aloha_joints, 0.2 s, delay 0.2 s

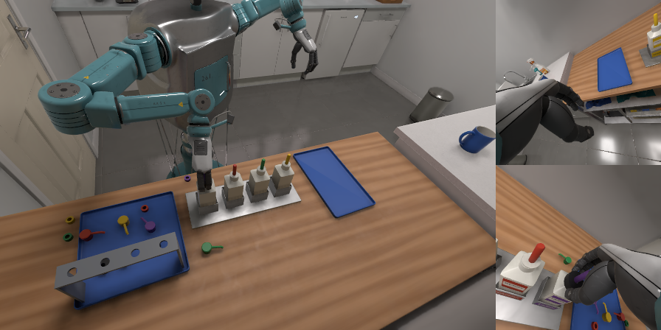R joints 102 73 -100 133 53 -99 111, 419 -368 154, 0 0 -100, 61 -79 0, 32, tips 14 23 124, 24 69 126, 7 70 126. L joints 143 66 -114 140 80 -76 73, 402 238 278, 0 0 -100, -100 1 0, 46, tips 15 -16 124, 23 -77 125, 6 -77 126. Torso joints 310. Base. Camera 719 -676 710, -32 59 -75, 82 57 10
[2.496, 1.155, -1.992, 2.437, 1.397, -1.335, 1.283, 0.47, 0.015, -0.016, 0.124, 0.023, -0.077, 0.125, 0.006, -0.077, 0.126, 1.776, 1.276, -1.739, 2.324, 0.924, -1.729, 1.934, 0.34, 0.014, 0.023, 0.124, 0.024, 0.069, 0.126, 0.007, 0.070, 0.126, 0.310, 0.000, 0.000, 0.000]

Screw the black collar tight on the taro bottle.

[2.500, 1.156, -1.989, 2.433, 1.403, -1.337, 1.277, 0.47, 0.015, -0.016, 0.124, 0.023, -0.077, 0.125, 0.006, -0.077, 0.126, 1.792, 1.542, -1.737, 2.338, 0.961, -1.198, 1.120, 0.41, 0.015, 0.019, 0.124, 0.024, 0.073, 0.126, 0.007, 0.074, 0.125, 0.308, 0.000, 0.000, 0.000]
